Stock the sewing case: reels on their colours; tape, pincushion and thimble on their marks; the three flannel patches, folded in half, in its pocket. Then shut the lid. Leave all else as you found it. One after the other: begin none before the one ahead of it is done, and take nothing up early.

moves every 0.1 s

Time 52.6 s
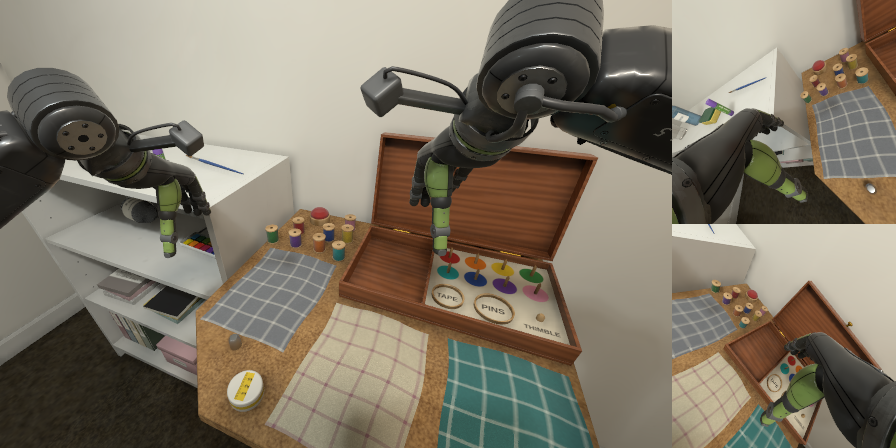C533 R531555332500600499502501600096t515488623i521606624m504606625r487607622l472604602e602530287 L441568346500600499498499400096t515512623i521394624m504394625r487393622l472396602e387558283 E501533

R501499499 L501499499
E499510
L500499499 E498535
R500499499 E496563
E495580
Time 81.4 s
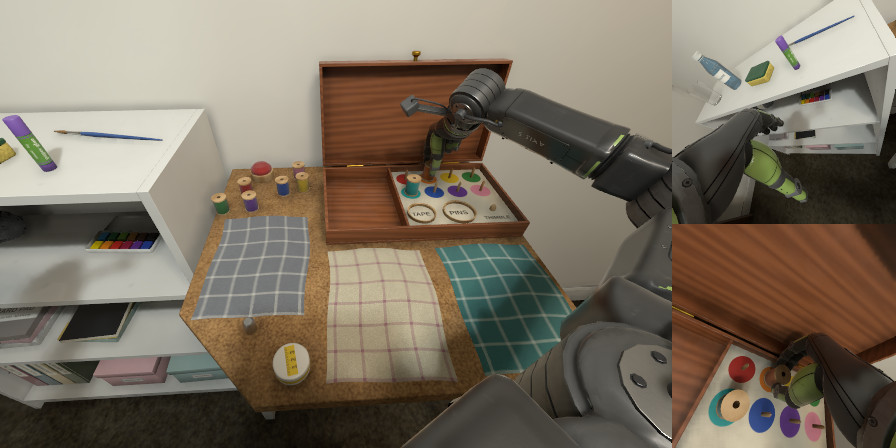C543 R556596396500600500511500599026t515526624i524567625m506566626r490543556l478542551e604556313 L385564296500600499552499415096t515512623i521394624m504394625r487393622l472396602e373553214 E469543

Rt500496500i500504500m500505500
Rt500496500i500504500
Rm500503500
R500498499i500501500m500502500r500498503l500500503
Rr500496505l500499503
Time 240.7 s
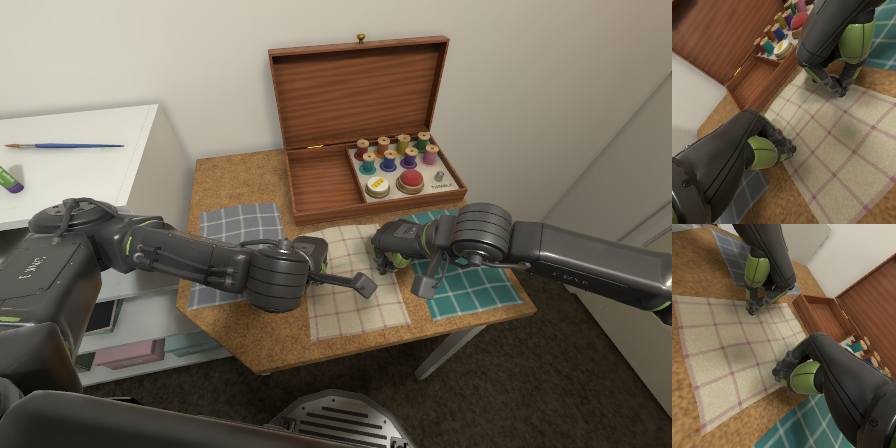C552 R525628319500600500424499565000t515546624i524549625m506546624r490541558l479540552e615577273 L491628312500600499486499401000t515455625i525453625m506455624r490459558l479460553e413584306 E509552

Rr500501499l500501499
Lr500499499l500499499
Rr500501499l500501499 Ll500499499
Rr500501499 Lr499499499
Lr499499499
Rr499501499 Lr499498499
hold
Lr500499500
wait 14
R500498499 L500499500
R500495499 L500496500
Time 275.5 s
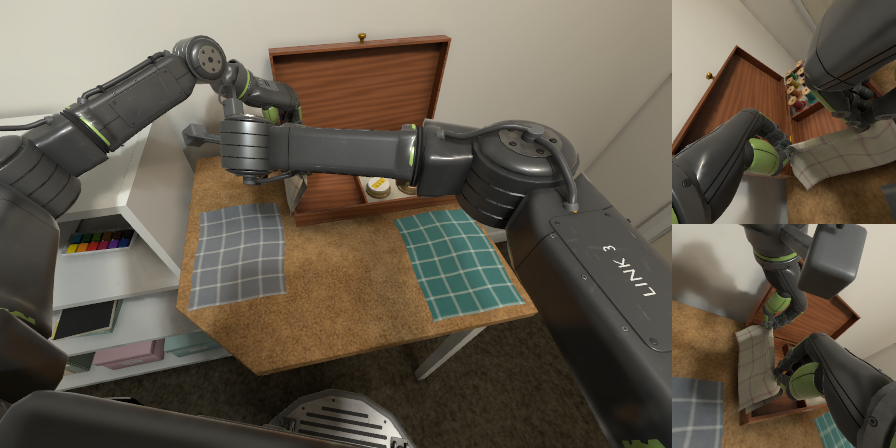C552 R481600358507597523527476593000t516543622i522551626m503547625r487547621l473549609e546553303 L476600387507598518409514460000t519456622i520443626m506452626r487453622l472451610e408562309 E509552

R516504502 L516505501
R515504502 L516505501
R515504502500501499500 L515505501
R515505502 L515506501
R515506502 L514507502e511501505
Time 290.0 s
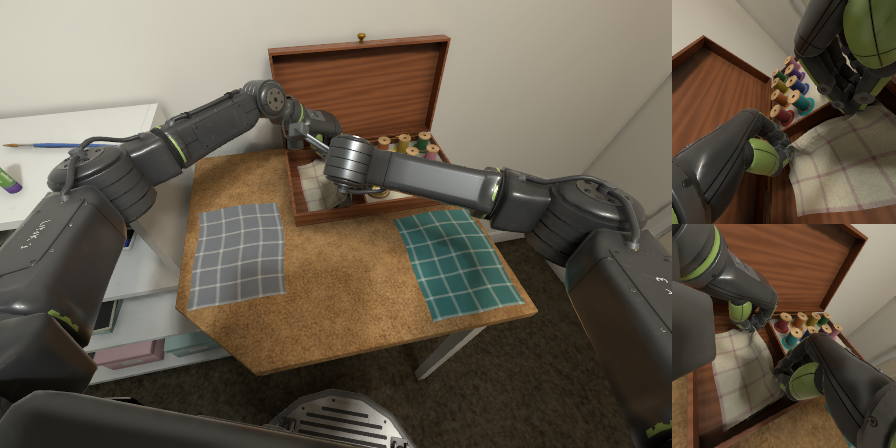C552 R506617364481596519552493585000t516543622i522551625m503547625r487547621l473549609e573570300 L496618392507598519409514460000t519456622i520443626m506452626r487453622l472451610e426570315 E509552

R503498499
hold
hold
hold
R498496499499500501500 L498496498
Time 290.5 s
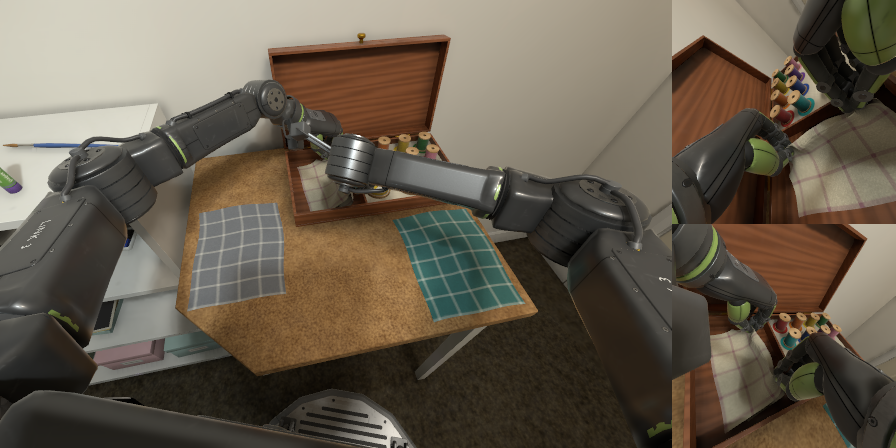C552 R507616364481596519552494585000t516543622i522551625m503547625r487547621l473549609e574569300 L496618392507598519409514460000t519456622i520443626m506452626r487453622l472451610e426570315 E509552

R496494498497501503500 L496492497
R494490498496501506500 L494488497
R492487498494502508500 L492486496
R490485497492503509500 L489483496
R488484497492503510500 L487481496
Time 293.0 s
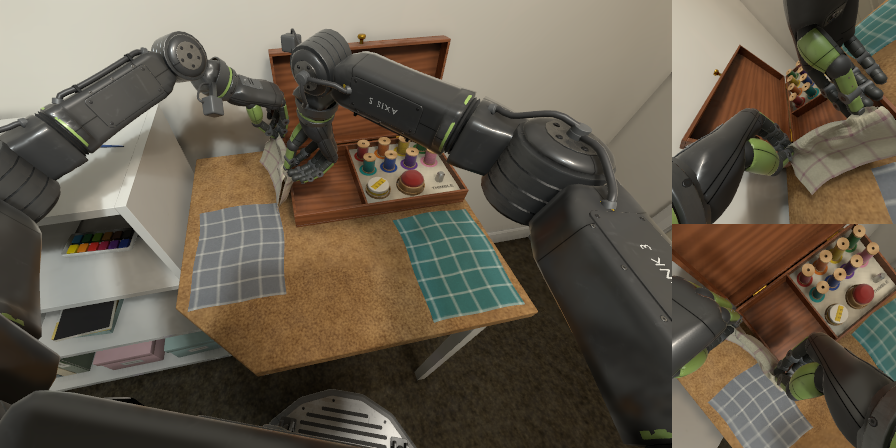C552 R478598358435575486562562548000t516543622i522551626m503546625r487547621l473549609e555553304 L468598385507598518409514460000t519456622i520443626m506452626r487453622l472451610e403561306 E509552

R501499499e498500501
Re497500500
hold
hold
hold
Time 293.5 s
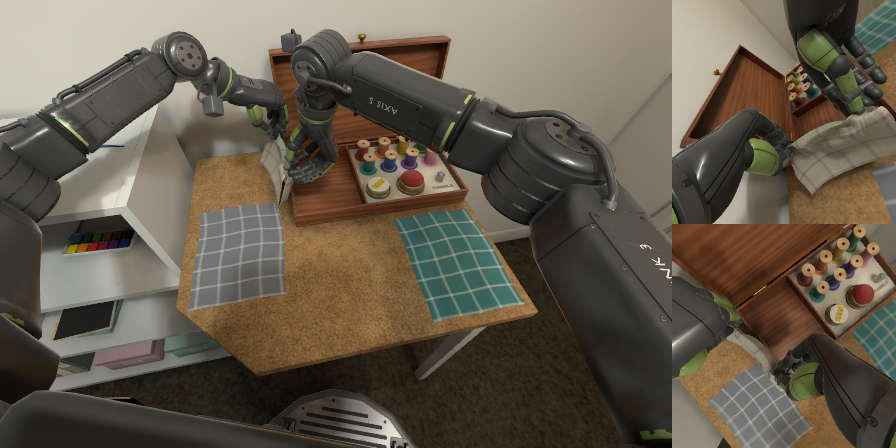C552 R478598358435575486562562548000t516543622i522551626m503546625r487547621l473549609e554553304 L468598385507598518409514460000t519456622i520443626m506452626r487453622l472451610e403561306 E509552

hold
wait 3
R503500499 L503499499
R506501499 L506500500
R509502500e507495500 L510502501e504501501
R512503501e508494500 L513503501
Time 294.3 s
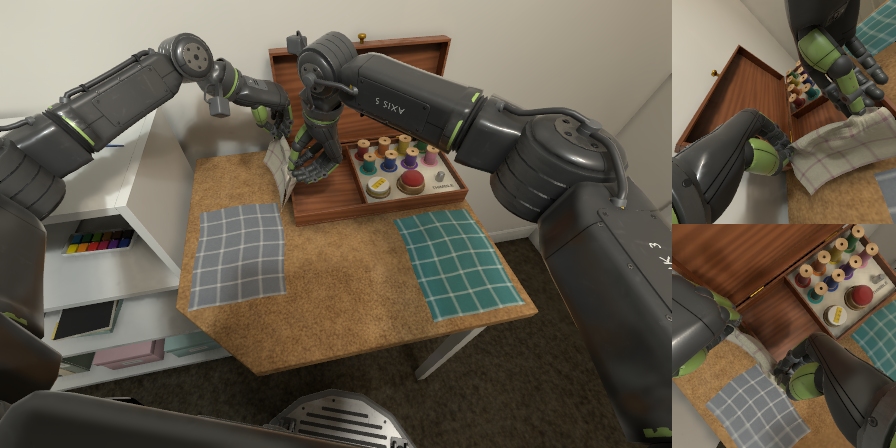C552 R480599358435575486562562548000t516543622i522551626m503546625r487547621l473549609e557552304 L470598386507598518409514460000t519456622i520443626m506452626r487453622l472451610e405561307 E509552

R514504501e509499500 L516503502501500501500
R516505502 L517504503
R516505502 L517505502
R516505502 L517505502
R516506501 L516506502
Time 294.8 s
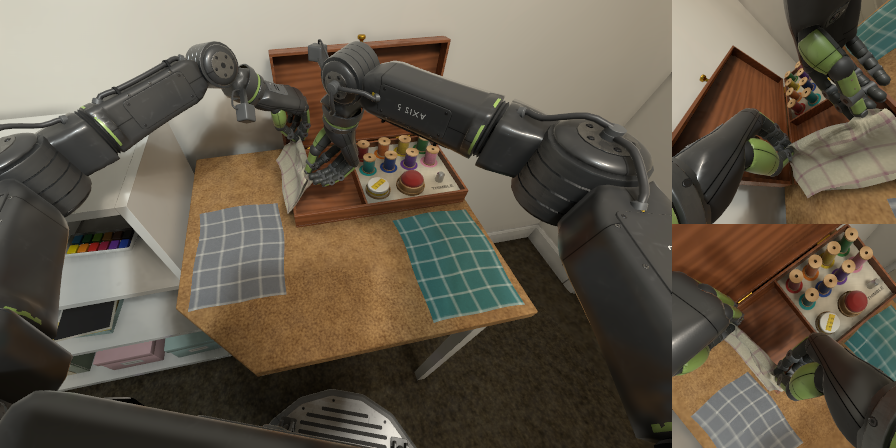C552 R489603360435575486562563548000t516543622i522551626m503546625r487547621l473549609e563553304 L479602388506598518409513460000t519456622i520443626m506452626r487453622l472451610e410562310 E509552

R515507501500501501500 L515507502
R514508501 L515508502
R514510501500500500500 L513510502
R513511501 L512511502
R512510501 L512512501
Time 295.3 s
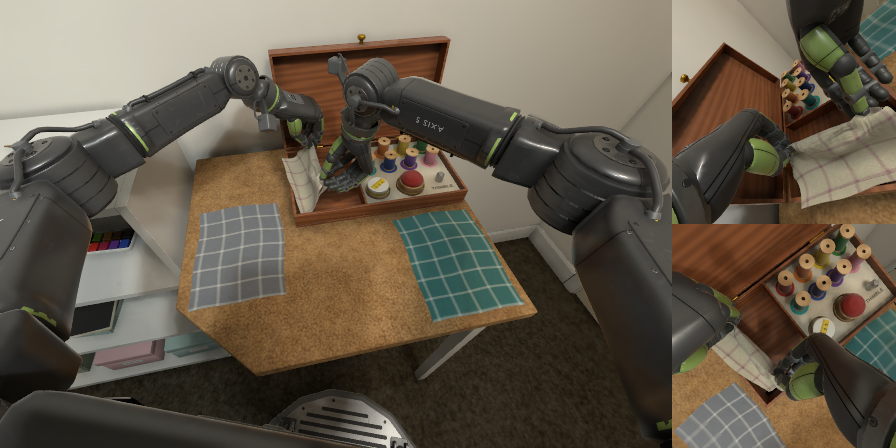C552 R496609361434574486561563548000t516543622i522551626m503546625r487547621l473549609e569557303 L486608390506598518409513460000t519456622i520443626m506452626r487453622l472451610e416565312 E509552

R512509501 L513512501
R512510501 L512511502
R511509501 L513511501
R511508501 L513512501
R511506501 L512510501
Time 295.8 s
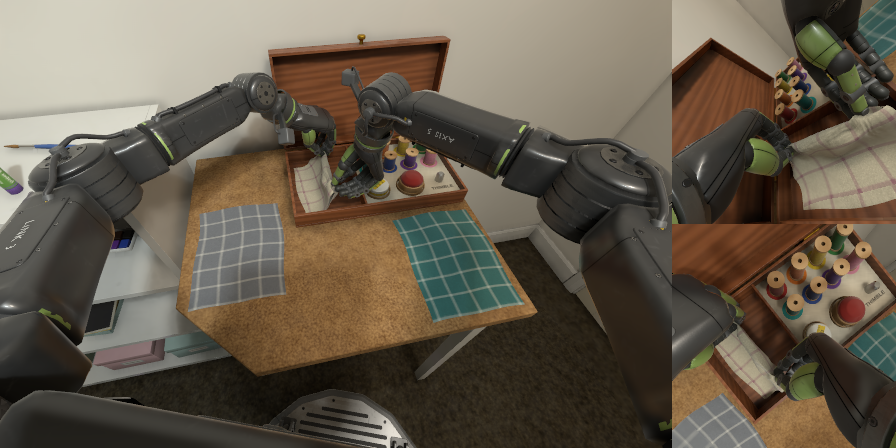C552 R501614363434574486561563548000t516543622i522551626m503546625r487547621l473549609e573560302 L492614391506598518409513460000t519456622i520443626m506452626r487453622l472451610e422568314 E509552

R509505500 L510508501
R506504500 L507506500
R505503500 L505504500
hold
hold
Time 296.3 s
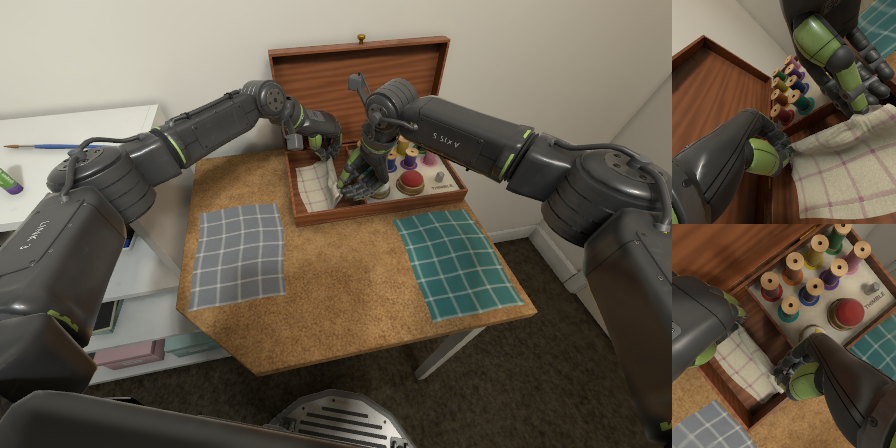C552 R504616363434574486561563548000t516543622i522551626m503546625r487547621l473549609e574561301 L496618392506598519409514460000t519456622i520443626m506452626r487453622l472451610e425570315 E509552

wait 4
R500499499
hold
hold
hold
R501498499t502523488i497484492m502493496r500502500l499501500 L502499499t499483492i500515494m499507495r500498500l500499500
R502497499t501509496i498496497m501503499r500508501l499505500 L503498499t498496498i500506497m498497498r500492500l499495500
R503496499t499492501i498509499m501512500r499515501l499514500 L503498498t496511502i500494500m498486500r499480502l499484501
R503497499t498485503i498512500m500518502r500518501l500517500 L503498499t496517502i500491499m498485500r500486500l500482500
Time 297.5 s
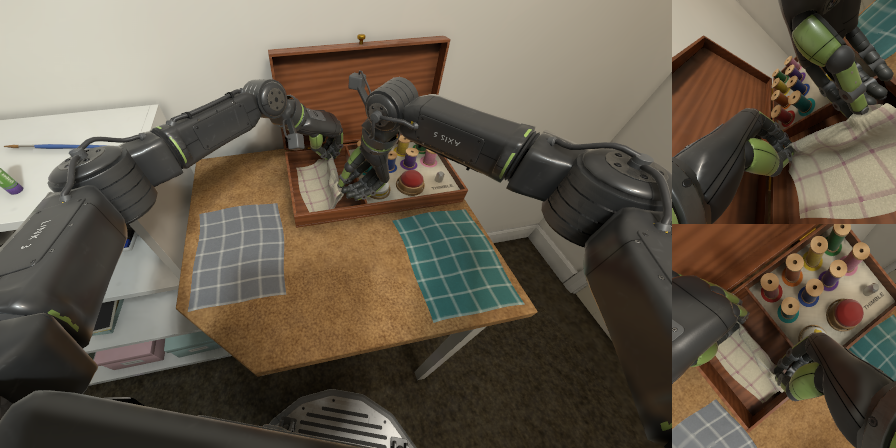C552 R505616363434574486561563548000t516544621i522555625m503552625r487554622l472555609e574561301 L496618392507598519409514460000t518457622i521442625m505448625r487444622l471445610e426570315 E509552

R502497499t499482503i499513500m501515500r500511500 L503498499t496518503i500490500m499485500l501488500
R502497500t500489502i500508501r501505499 L503498499500500499500t499510501i500495500r501496499l501494499
R503497500t500497500i500503500m501502499 L503498499t500503500m500496500
R503497499 L503498499
Ri500499500 Lt500499500m500501500
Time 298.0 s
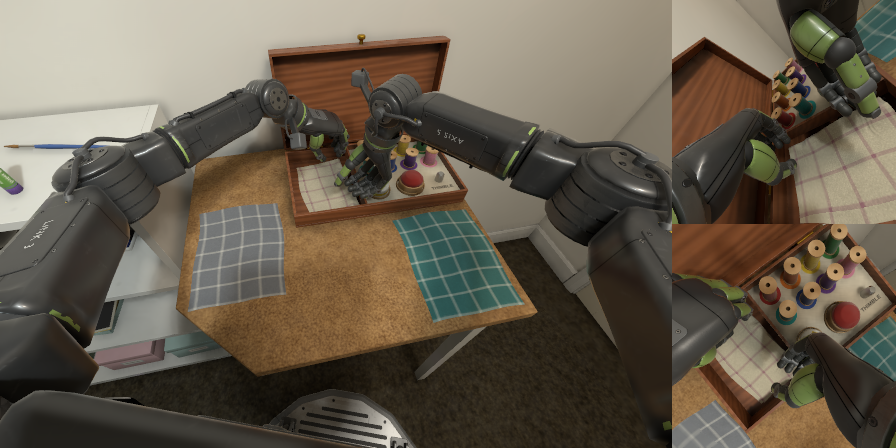C552 R506615364434574486561563548024t515527624i521566625m504566625r488565621l472567609e575560301 L498618392507598518409514460025t515473624i521434625m504433625r488434622l472432609e427570315 E509552

Lm500501500
hold
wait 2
R503496499 L501496498
R505493500 L502493498
R509489501501500500500 L503489498
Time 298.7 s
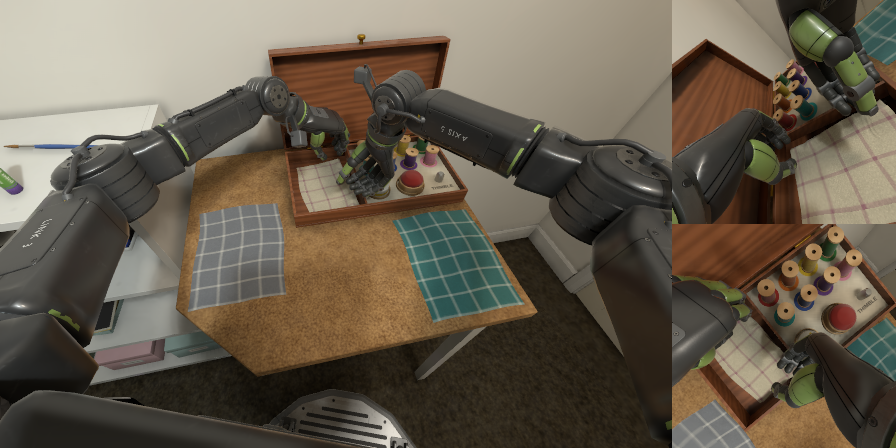C552 R507613364434574486561563548023t515528624i521565625m504565625r488566621l472567609e576560301 L498616392507598518409514460024t515473624i521434625m504434625r488433622l472431609e427570315 E509552

R511486501 L504485497
R512484501502499499500 L504482497
R511483501503497498500 L502481496
R507484499504495496500 L499481496
R504485498505494494500 L497481495e496488502
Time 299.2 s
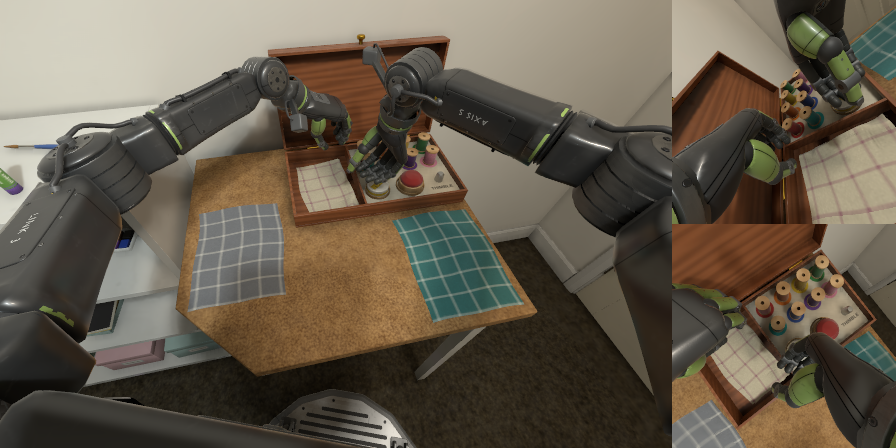C552 R512606365437577487561559553023t515528624i521565625m504565625r488566621l472567609e579555300 L499608391507598519409514460024t515473624i521434625m504434625r488433622l472431609e425566316 E509552

R501486497507492494500 L495481495
R500486497508492494500 L494482495
R499487497507493494500 L495483495
R499489497506494494500 L496485496
R500492498504495496500 L498489496
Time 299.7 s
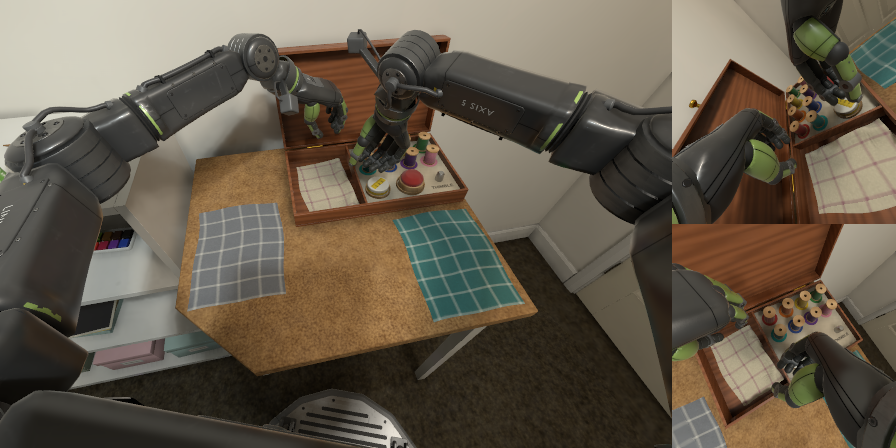C552 R512599364449586490559543568023t515528624i521565625m504565625r488566621l472567609e580549300 L496598389507598519409514460024t515473624i521434625m504434625r488433622l472431609e422560315 E509552

R500494498503496497500 L498493497
L499495498
hold
hold
L501499499
Rt500494500i500507500m500506500r500507500l500507500 L500499499500499501500t500506500i500494500m500493500r500493500l500493500
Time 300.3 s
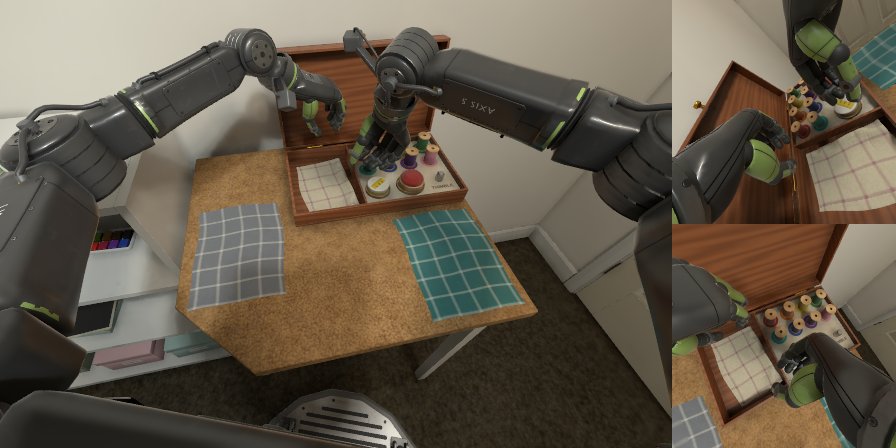C552 R512598364451587490558541571023t515528624i521565625m504565625r488566621l472567609e580548300 L496596388507598518409514460024t515473624i521434625m504434625r488433622l472431609e421559315 E509552

R500498497501498500500t500489500i500511500m500511500r500511500l500511500 L498499497t500510500i500490500m500490500r500490500l500490500
R498498495503496499500 L496499495499498500500
R496498493504494497500 L492499493499496500500
R495498492505492496500 L489499491499495500500
R493498491506489496500 L485498489499493500500
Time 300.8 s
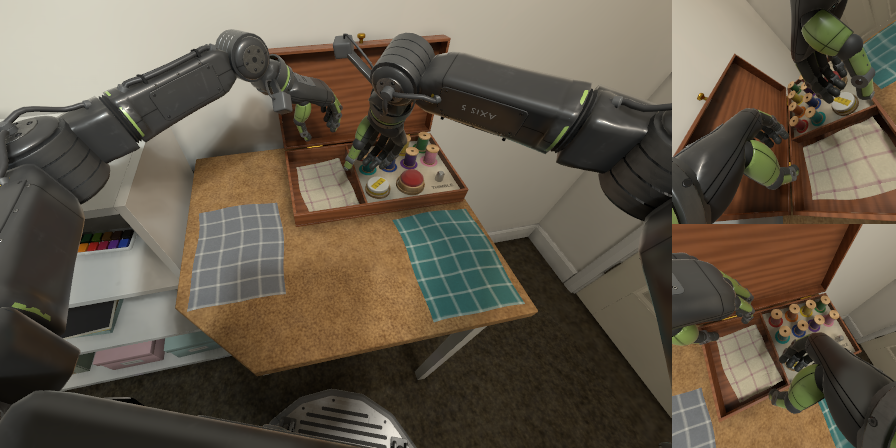C552 R511598362455589491553535578044t515517624i521576625m504576625r488576621l472578609e581547300 L492597386506598517412513455044t515482624i521424625m504424625r488423622l472422609e416559313 E509552

R493498489507488495500 L484498488499493500500
R493497489507488495500 L484498488499493500500
R492497489507488495500 L484499487498493501500
R492498489507488495500 L484499487498493501500
R492499489507487495500 L484499487498493500500
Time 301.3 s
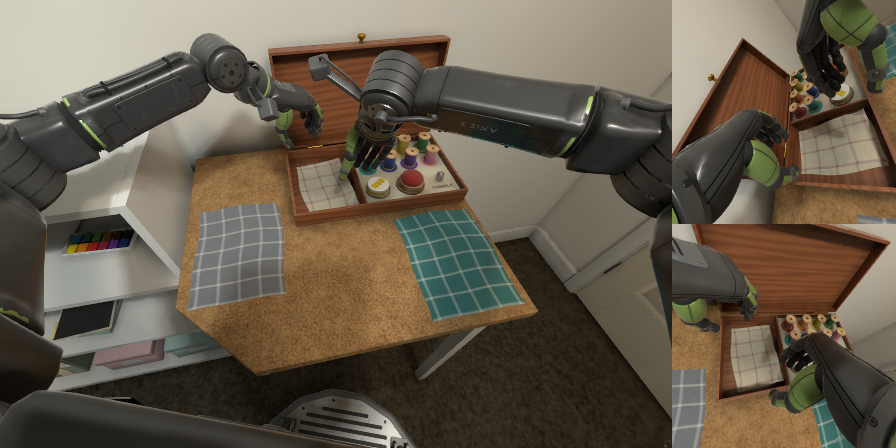C552 R506597356467594494533518593045t515517624i521576625m504576625r488577621l472578609e583546299 L482596379503599515420511442044t515483624i521424625m504424625r488423622l472422609e406558308 E509552

R493498490507487495500 L484499487498492500500
R493498490507488495500 L484499486499492501500e485494490
R493498490507488496500 L484498486499493501500
R493498490507488496500 L484498486498493500500
R493498491507488495500 L484499486498493500500
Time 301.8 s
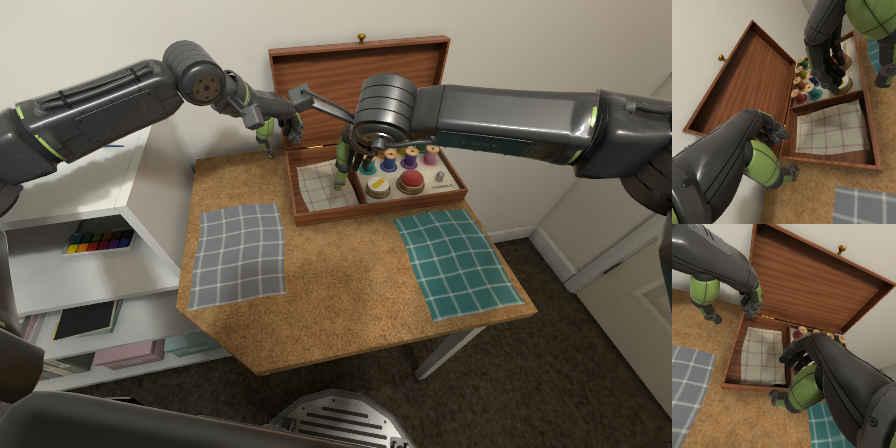C552 R503597352476597499513504599045t515517624i521576625m504576625r488577621l472578609e584544299 L473597373501599513428509431044t515483624i521424625m504424625r488423622l472422609e397556302 E509552

R492498491507488495500 L484499486499493500500
R492498490507488495500 L484499486499493501500
R492499490507488495500 L484499485498493501500
R491500491506487496500 L484500482498492500500
R488501492504486496500 L482501479498491500500
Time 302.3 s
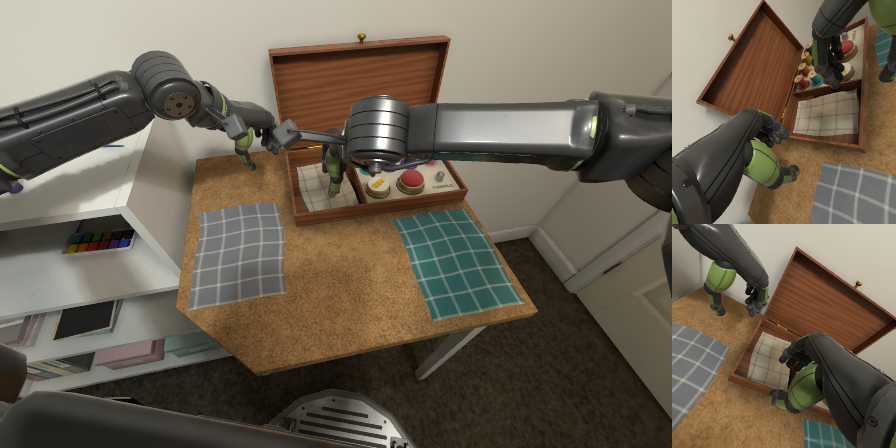C552 R498597347485599507487491599045t515517624i521576625m504576625r488577621l472578609e583543299 L463597363499600509440507421044t515483624i521424625m504424625r488423622l472422609e389556294 E509552

R485503491502486496500 L480503476498491500500
R482505491500486497500 L480505474498490499500
R481506491499486497500 L480506472498490499500
R481506491499486496500 L481506472498490500500
R480506491500485496500 L482506472498490500500
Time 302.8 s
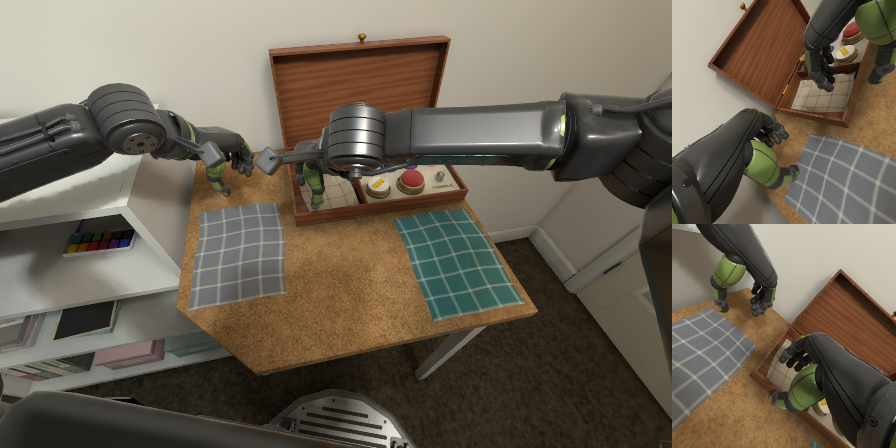C552 R487601343491599504460493591045t515517624i521576625m504576625r488577621l472578609e578543301 L452600349498600506456505410044t515483624i521424625m504424625r488423622l472422609e380556282 E509552

R480506491500485497500 L482506473498490499500
R480506490499486497500 L482506473498490499500
R479506490500486497500 L482506472498491500500
R478506490500486497500 L483506473497491500500
R478507490499486497500 L484507474497490499500
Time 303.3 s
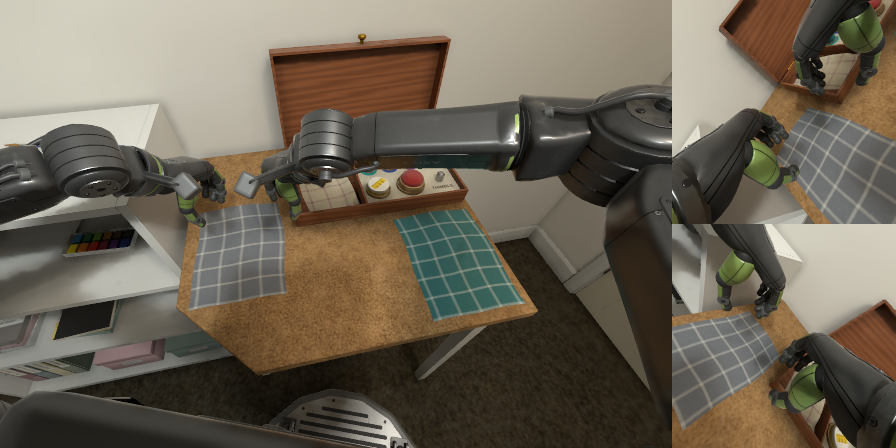C552 R475605338496600501436497577045t515517624i521576625m504576625r488577621l472578609e570544303 L442604334499600502474501404044t515483624i521424625m504424625r488423622l472422609e373555267 E509552

R479509490499486497500 L486509476498491499500
R480513491500488497500 L488514479499492500500
R484519493500492499500 L492519486499494500500
R490524495500496500500e491525502 L496523492499496500500
R494520497501498500500e495531501 L498520496e500503500
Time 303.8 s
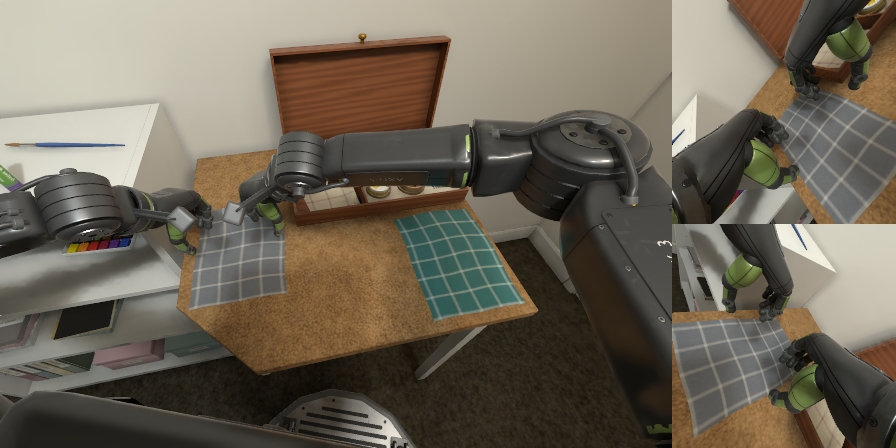C552 R467615334500600500424500565045t515517624i521576625m504576625r488577621l472578609e561551304 L437614326500600499485499401044t515483624i521424625m504424625r488423622l472422609e371554259 E509552

R496514497e495527500 L500515497500499500500
R499506498e499516499 L500507498
R500502498500500500500e498505500
hold
R501499499
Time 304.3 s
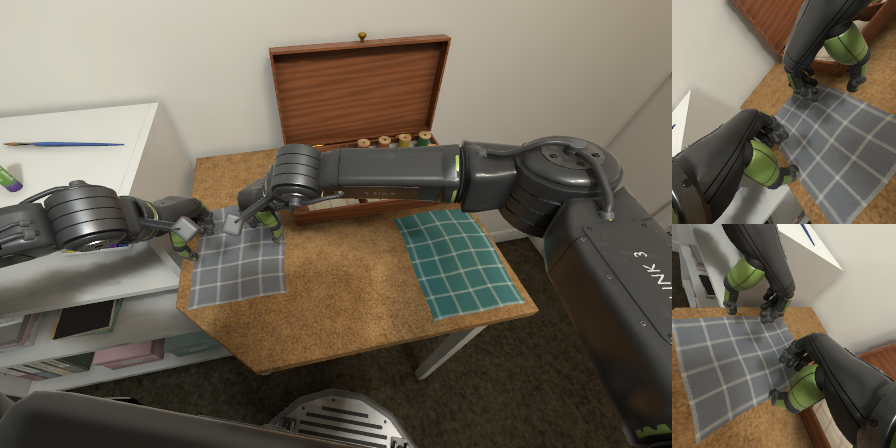C552 R466617334500600500424500565045t515517624i521576625m504576625r488577621l472578609e560558304 L436617326500600499486499401044t515483624i521424625m504424625r488423622l472422609e371555259 E509552

hold
hold
hold
hold
R501502499e500507499 L501502499
R501505499e499513499 L501505499
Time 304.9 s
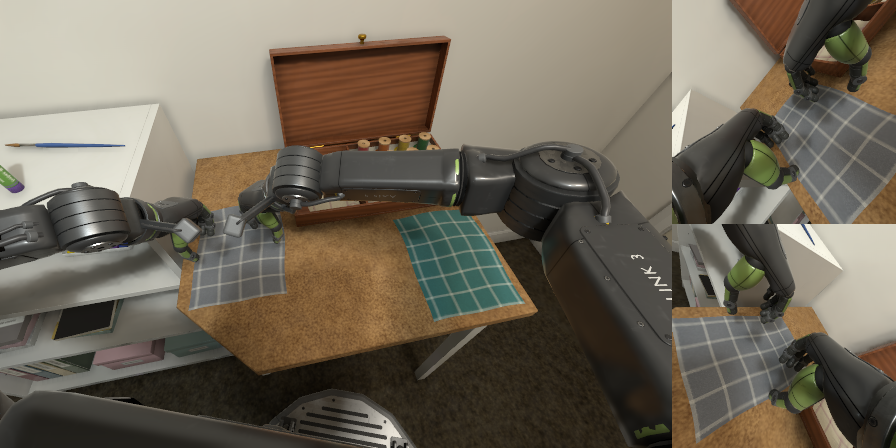C552 R466619334500600500424500565045t515517624i521576625m504576625r488577621l472578609e561560304 L436619326500600500486500401044t515483624i521424625m504424625r488423622l472422609e371556259 E509552

R501510500e500518498 L501509500
R501514499e499523497 L500513499
R500513499e499523496 L500513499
R501514499e497518497 L501513499501500500500
R501511499 L501510499
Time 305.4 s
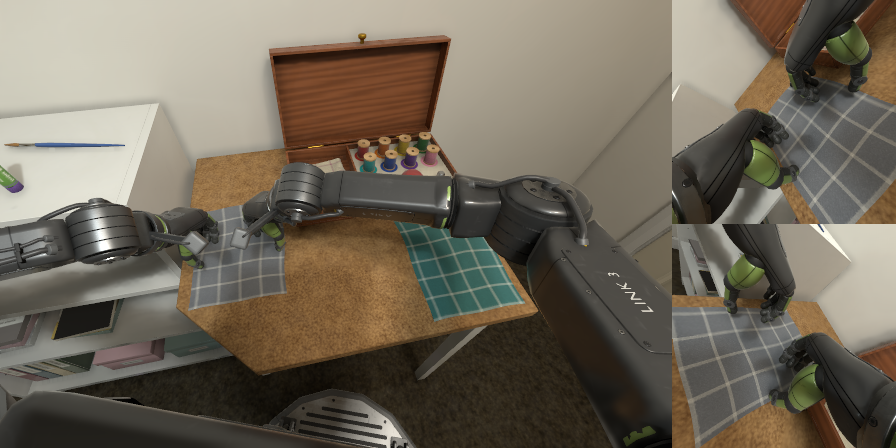C552 R466626334500600500424500565045t515517624i521576625m504576625r488577621l472578609e561570302 L436626326500600500486500401044t515483624i521424625m504424625r488423622l472422609e371556260 E509552

R501507499 L500507499
R500504498
hold
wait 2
L501500499
R501501499 L501501499
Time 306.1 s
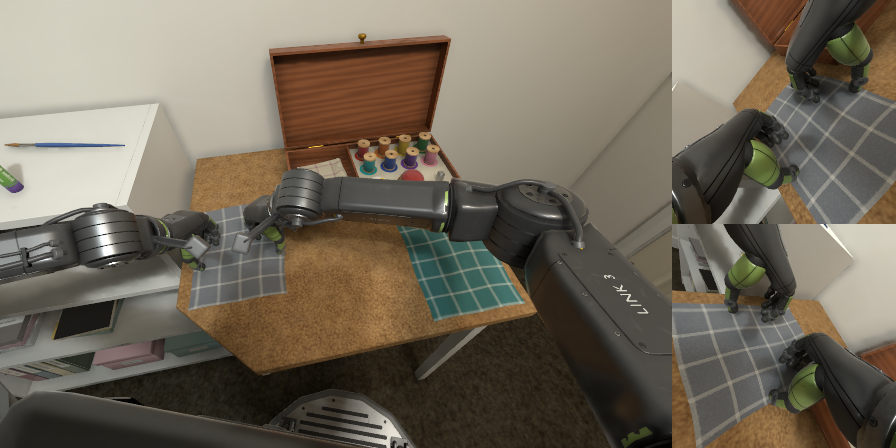C552 R466628334500600500424500565045t515517624i521576625m504576625r488577621l472578609e560572302 L436627326500600500486500401044t515483624i521424625m504424625r488423622l472422609e372557261 E509552

R501503499 L501503499
R501503500 L501503499
R501504500 L500504499
Rt500501500 Li501500500
hold
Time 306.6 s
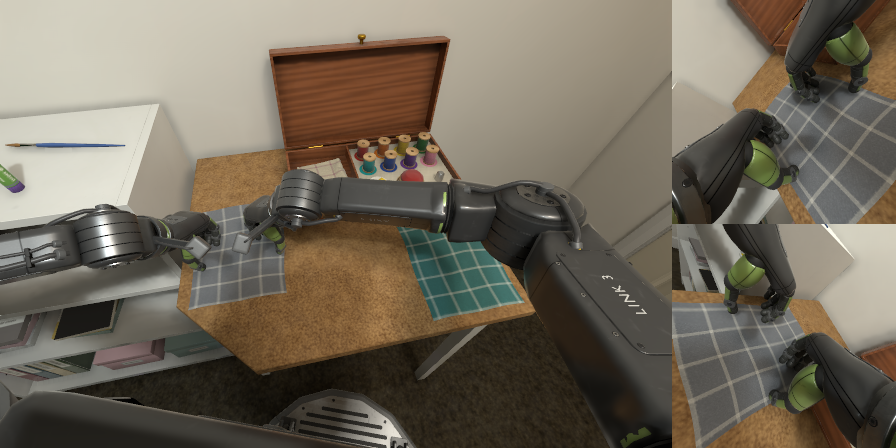C552 R466628334500600500424500565045t515517624i521576625m504576625r488577621l472578609e560572303 L436628327500600500486500401044t515483624i521424625m504424625r488423622l472422609e371557262 E509552

L501503500
Rt501501501
Ri500501500 Lt501500501
L500503499
Rt501502500 Lm500499501
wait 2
R501504499500500500500 L501503500499500500500
R501504500499500499500 L501503500498500501500
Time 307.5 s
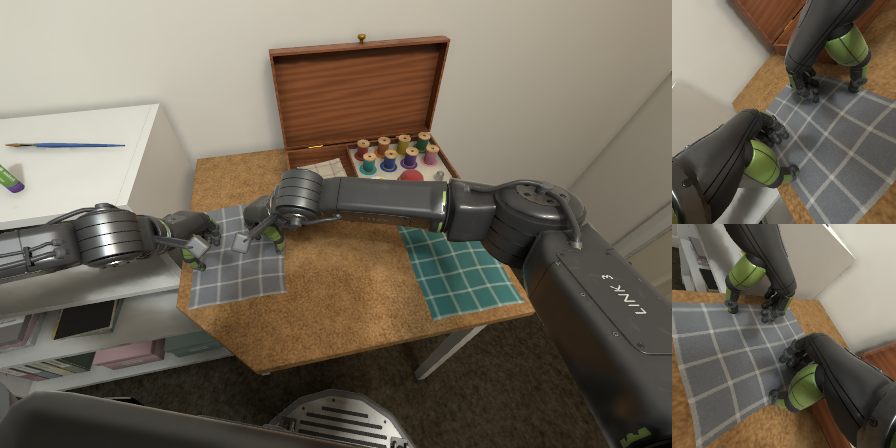C552 R466628334500600500424500565045t515517625i521576625m504576625r488577621l472578609e560572303 L436628327500600499486499401044t515483625i521424625m504424625r488423622l472422609e371557262 E509552

R501504500498500498500 L501503500498500501500m500499500
hold
Rm500500501 L500503499i499499500
R502503499t500499500
Lm501499500
Li500499501
Rm499500501
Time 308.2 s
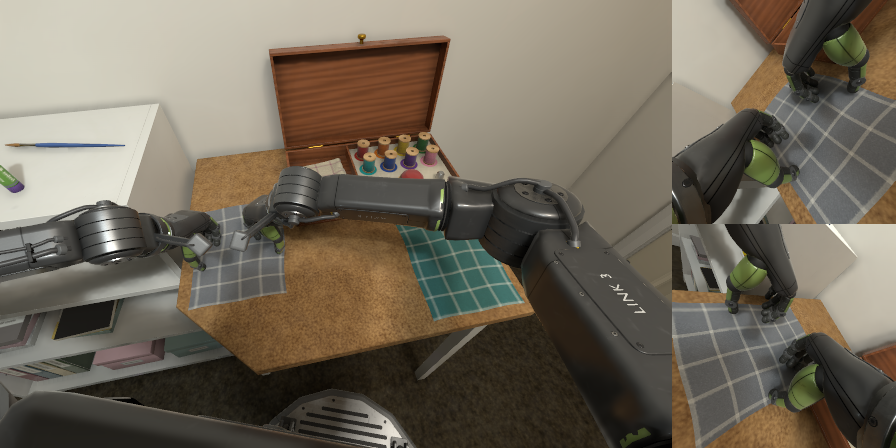C552 R465628334501600499424502565044t515517625i521576625m504576625r488577621l472578609e559571303 L436628327499600498486498401044t515483625i521424625m505424625r488423622l472422609e372557262 E509552

Lt501500500m500499501
Lt501500499
Rt500506500i500496500m500495500r500495500l501495500 Lt500494499i500505500m499505500r500506500l500505500
R502504500
Ri500495500m500495500r500495500l500495500 Li500506500m500505500r500506500l500505500
Rt500505500i500495500m500501500r500495500l500496500 Lt500497500i500506500m500505500r500506500l500505500
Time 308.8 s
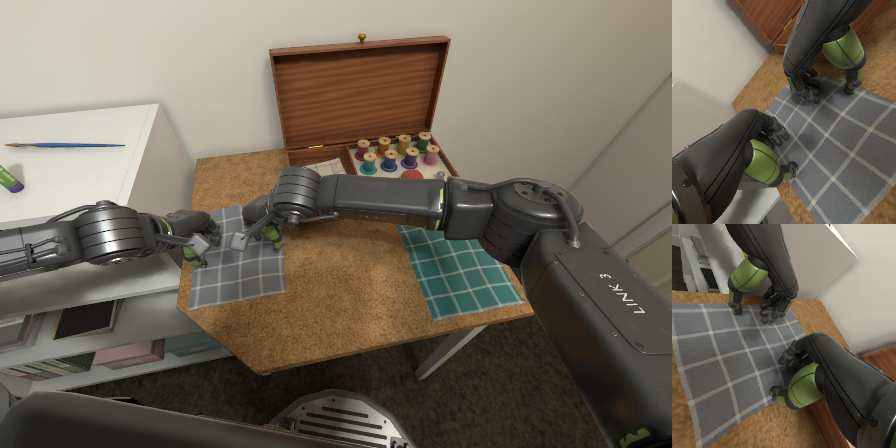C552 R465628334501600499424502564037t515522625i521573625m504574625r488571621l472573609e559571303 L436627327499600499486499401035t515477624i521426626m504429625r488430622l472427609e372557262 E509552

Rt500505500m500501500r500495500l500495500 Lt500497500i500502499m500505500r500506500l500505500
R503505498t500505500i500495500r500495500l500495500 Li500501499m500505500r500506500l501505500
Rt500506500i500499500r500495500l500495500 Lt500497500m500505500r500506500l501505500
Rt500507499r500495500l500495500 Lt500497500i499500500m500505500r500506500l500505500
R503504499t500507499r500495500l500495500 Lt500497500m500501500r500506500l500505500
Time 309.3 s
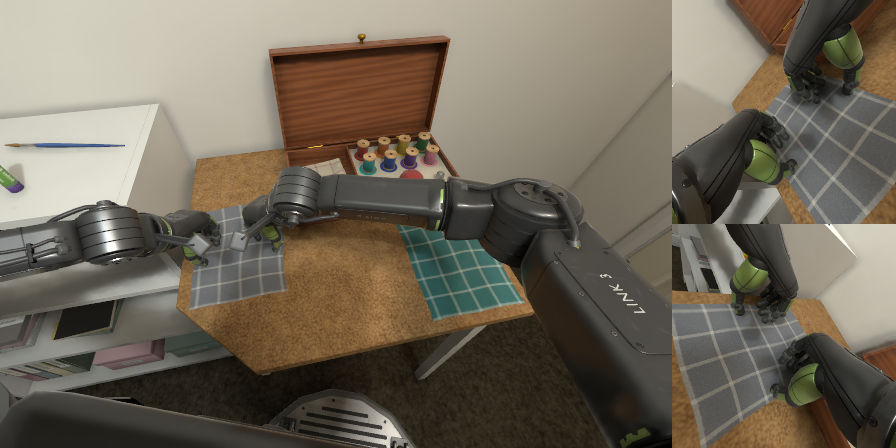C552 R465628334501600499424502565033t515527625i521574626m504575625r488563621l472565609e559571303 L436627327499600499486499401029t516473624i521426625m504432626r488440622l472435609e372557262 E509552

Rt500508498i500495499m500498500r500504500l500504500 L500504497t500497500r500506500l500505500
Rt501517495i500488498m500495499 Lt499497500r500506500l500505500
Rt503526490i500482496m500492498 Lt499496500r500506499l500505500
Rt503525488i499481495m500492497l500501500 Lm500501500r500506499l500505500
R501499499500500500500t499491504i500504501m500497501r500495500l500495500 L501499499500500500500t500496500r500506500l500506500
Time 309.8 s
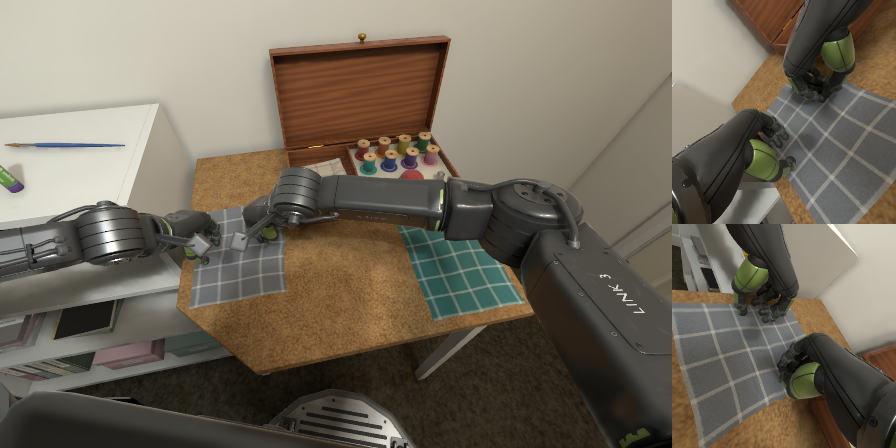C552 R465629334501600498424502565000t517553616i521563624m504568623r488568622l472569609e559571302 L436628327499600499486499401025t515469624i521426625m504432625r488448621l472442609e372557262 E509552

Rt498483509m500499502r500495500 Lt500496500l500506500
Rt498484508m500499502r500495500l500495500 Lr500503500l500506500
Rt499497503m500496501r500495500l500494500 Lt500496500l501505500
Rt500503500i500502500m500495500r500495500l500494500 Lt500496500i501500500
Rt500504500m500494500r500495500l500494500 Lt500496500
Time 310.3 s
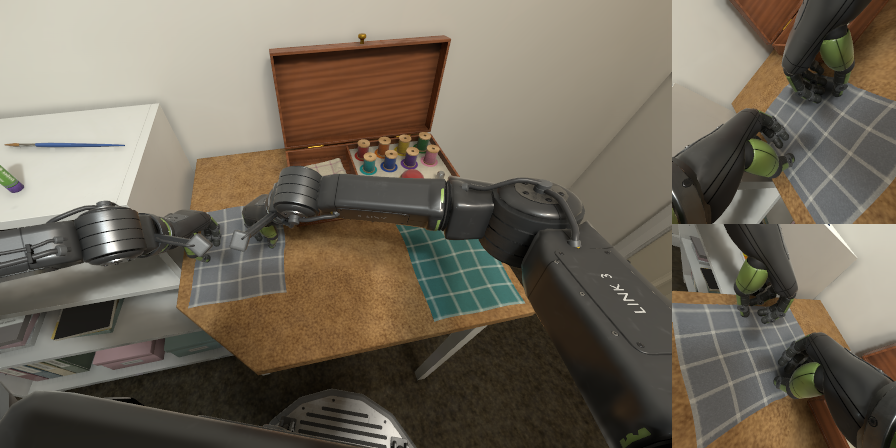C552 R465628334501600499424502565014t515539625i521571625m504565626r488559622l472560609e559571302 L436627327499600499486499401019t515463624i521426625m504433625r488453622l473451610e372557262 E509552

Rt500506500m500494500r500495500l501494500 Lt500496500
R501500499t500505500m500494500r500495500l501494500 Lt500496500
Rt500502500i500495500m500499499r499500500l500497500 Lt500501500i500506500m500501500r499496500l499497500
R502499499500500500500t500482500i500503500m500513499r500519500l500516500 L500498500t500526499i500499500m500490500r499474501l498477501
R502497499501500501500t500476500i500506500m500516498l500524500 L500496500501500500500t500530498i500498500r499475501l499473500
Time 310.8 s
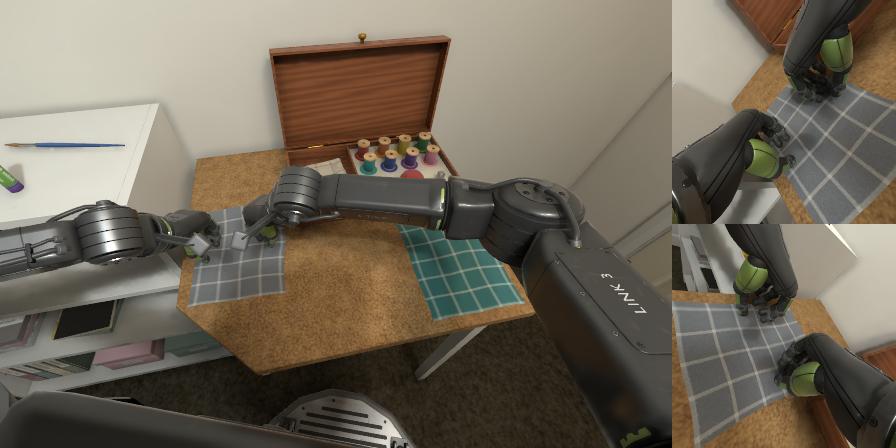C552 R466628334501600499424501565018t515536625i521571625m504568625r487565622l472563610e559571302 L436627327499600499486499401031t515474625i521427625m504428625r486438623l471438611e372557262 E509552

R502496499t500473499i500508500m500515499r501514500 L499496500t500519499i500495500m500492500r500483500
Rt500484499i500504500m500506500r500508500l501511499 L500497499t500504500i500498500m500498500r501491499l501492499
Rt500494499m500501501 Lt500497501r501494499l501495499
hold
Rt500501500 Lt500498500
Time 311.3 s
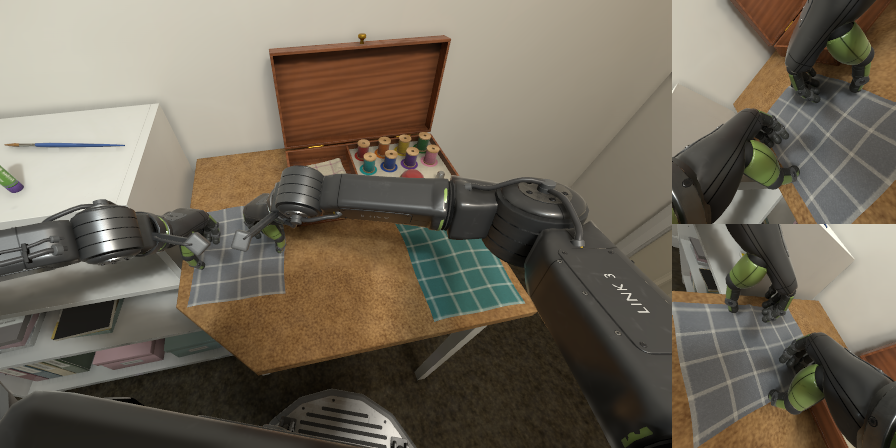C552 R466627334500600500424501565045t515517624i521576625m504577625r487577622l473579609e560571302 L436626327499600500486500401045t515483624i521424625m504423625r487423622l472421609e372557261 E509552

hold
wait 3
R500500498501500500500 L501501499500500499500
R500502498 L501502498
hold
hold
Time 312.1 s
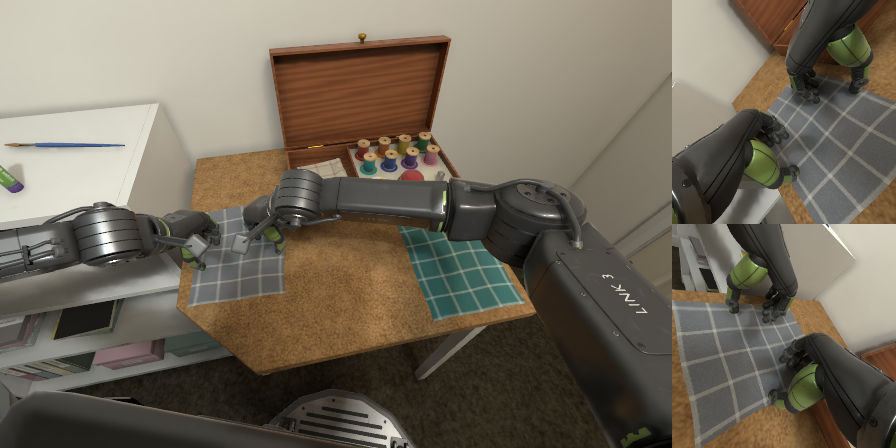C552 R466628334500600500424500565045t515517624i521576625m504577625r487577622l473579609e560571302 L436627327500600500486500401044t515483624i521424625m504423625r488423622l472421609e372557261 E509552

L501499499
hold
R501499499
R501501499 L501501499
R501502499 L501503499
R501504499 L501504499
hold
Li500499500
Rt500501501 Lm501500500
hold
